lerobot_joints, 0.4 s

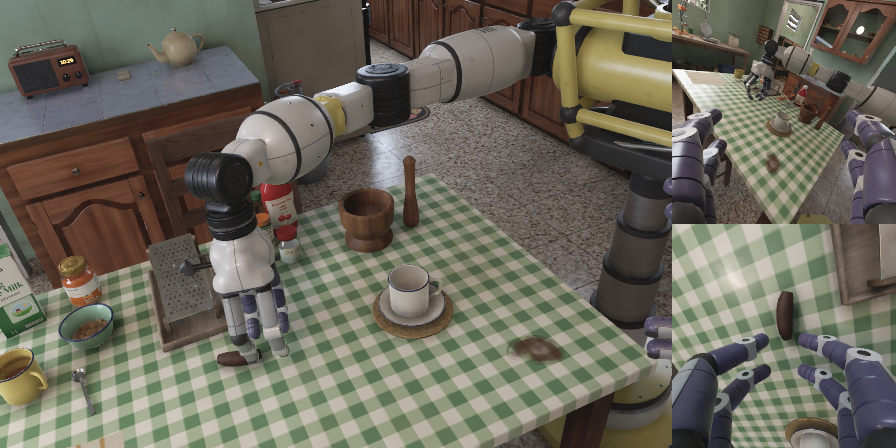R joints 93 9 -87 25 -83 89 -40, 1004 -254 54, 3 17 -99, -56 -81 -16, 47, tips 30 -36 234, 29 36 234, -29 37 234, -29 -36 234. L joints 27 39 7 123 -77 76 -95, 618 266 297, 33 -92 -20, -87 -38 33, 202, tips 29 117 235, 29 -117 234, -29 -117 234, -29 117 234. Torso joints 471. Camera 1315 458 823, -48 -67 -57, -77 63 -10
{"right_j1.pos": 93.5, "right_j2.pos": 9.3, "right_j3.pos": -87.5, "right_j4.pos": 24.9, "right_j5.pos": -82.8, "right_j6.pos": 89.5, "right_j7.pos": -40.0, "right_grip.pos": 23, "right_thumb_x.pos": 29.8, "right_thumb_y.pos": -36.5, "right_thumb_z.pos": 234.5, "right_index_x.pos": 29.5, "right_index_y.pos": 36.3, "right_index_z.pos": 234.3, "right_middle_x.pos": -29.5, "right_middle_y.pos": 36.8, "right_middle_z.pos": 234.3, "right_ring_x.pos": -29.5, "right_ring_y.pos": -36.3, "right_ring_z.pos": 234.5, "left_j1.pos": 27.4, "left_j2.pos": 38.6, "left_j3.pos": 7.1, "left_j4.pos": 123.0, "left_j5.pos": -76.7, "left_j6.pos": 75.6, "left_j7.pos": -95.2, "left_grip.pos": 100, "left_thumb_x.pos": 29.5, "left_thumb_y.pos": 116.9, "left_thumb_z.pos": 234.5, "left_index_x.pos": 29.5, "left_index_y.pos": -116.9, "left_index_z.pos": 234.5, "left_middle_x.pos": -29.5, "left_middle_y.pos": -116.9, "left_middle_z.pos": 234.5, "left_ring_x.pos": -29.5, "left_ring_y.pos": 116.9, "left_ring_z.pos": 234.5, "t1.pos": 470.7}

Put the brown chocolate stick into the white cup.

{"right_j1.pos": 91.9, "right_j2.pos": 9.8, "right_j3.pos": -87.6, "right_j4.pos": 26.0, "right_j5.pos": -83.0, "right_j6.pos": 87.7, "right_j7.pos": -39.6, "right_grip.pos": 23, "right_thumb_x.pos": 29.7, "right_thumb_y.pos": -36.5, "right_thumb_z.pos": 234.5, "right_index_x.pos": 29.5, "right_index_y.pos": 36.5, "right_index_z.pos": 234.3, "right_middle_x.pos": -29.5, "right_middle_y.pos": 37.2, "right_middle_z.pos": 234.4, "right_ring_x.pos": -29.5, "right_ring_y.pos": -36.9, "right_ring_z.pos": 234.2, "left_j1.pos": 27.4, "left_j2.pos": 38.5, "left_j3.pos": 7.1, "left_j4.pos": 122.9, "left_j5.pos": -76.6, "left_j6.pos": 75.6, "left_j7.pos": -95.3, "left_grip.pos": 100, "left_thumb_x.pos": 29.5, "left_thumb_y.pos": 116.9, "left_thumb_z.pos": 234.5, "left_index_x.pos": 29.5, "left_index_y.pos": -116.9, "left_index_z.pos": 234.5, "left_middle_x.pos": -29.5, "left_middle_y.pos": -116.9, "left_middle_z.pos": 234.5, "left_ring_x.pos": -29.5, "left_ring_y.pos": 116.9, "left_ring_z.pos": 234.5, "t1.pos": 470.8}
